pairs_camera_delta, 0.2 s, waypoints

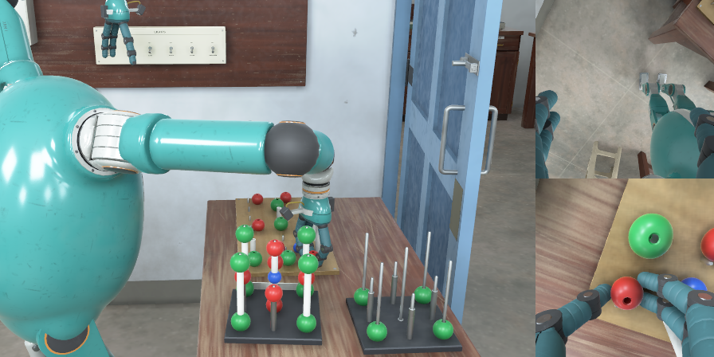R 102 173 1403, -1 94 33, -49 -29 82, 24, tips 0 -20 145, 12 20 146, -12 21 147. L -398 -332 1705, 0 94 34, 61 27 -74, 126, tips 0 75 145, 12 -74 147, -12 -74 147. Base. Camera 657, 1 -94 -34

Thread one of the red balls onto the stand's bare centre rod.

R: position x=+0 y=+0 z=+0 grip=-15 thumb thumb_x=+0 thumb_y=+8 thumb_z=-2 index index_x=+0 index_y=-6 index_z=-2 middle middle_x=+0 middle_y=-7 middle_z=-2 | base forward=+0 left=+0 turn_left=+0.0
